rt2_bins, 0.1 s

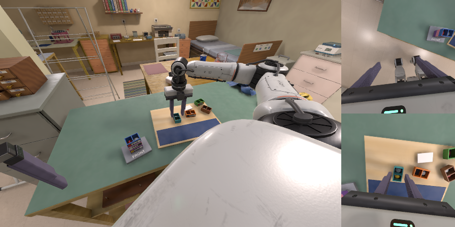R 404 -430 61, 0 0 -100, -57 -82 0, 48. L 350 106 225, 0 0 -100, 0 -100 0, 128. Base. Head -48 43. Camera 125 -62 495, 48 -54 -68, -75 -66 0

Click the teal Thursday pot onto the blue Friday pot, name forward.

0 128 128 126 128 128 128 160 128 128 128 128 128 128 0 128 128 128 128 128
